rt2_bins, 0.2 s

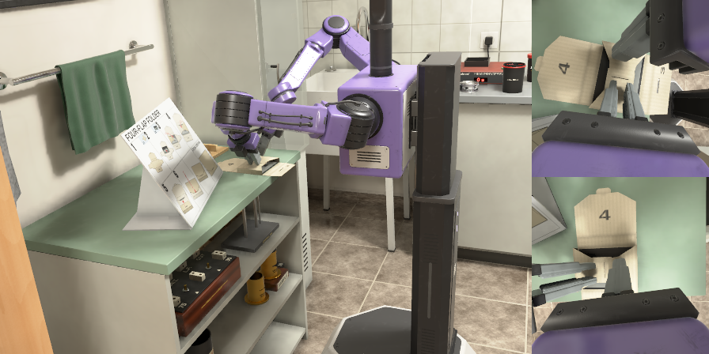R 478 -78 49, 42 3 -91, 7 -100 0, 0. L 474 -15 38, -2 -59 -81, -100 5 -1, 15. Base. Camera -295 1541 626, 40 -85 -35, -91 -40 -8

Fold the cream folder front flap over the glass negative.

0 128 135 128 129 126 187 146 106 134 138 126 128 113 213 128 128 128
